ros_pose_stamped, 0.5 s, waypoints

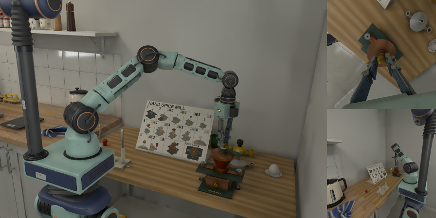R 384 -491 218, 1 0 -100, 86 -51 1, 25. Base. Camera -758 -688 706, 88 38 -29, 41 -91 3
pose: {position: {x: 0.3839, y: -0.4909, z: 0.2181}, orientation: {x: 0.870, y: 0.494, z: 0.004, w: 0.002}}
gripper: {position: 0.0254}
base: {forward: 0.0000, left: 0.0000, turn_left: 0.000}

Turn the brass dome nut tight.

pose: {position: {x: 0.3832, y: -0.4915, z: 0.2180}, orientation: {x: 1.000, y: 0.004, z: 0.003, w: 0.002}}
gripper: {position: 0.0013}
base: {forward: 0.0000, left: -0.0001, turn_left: 0.000}
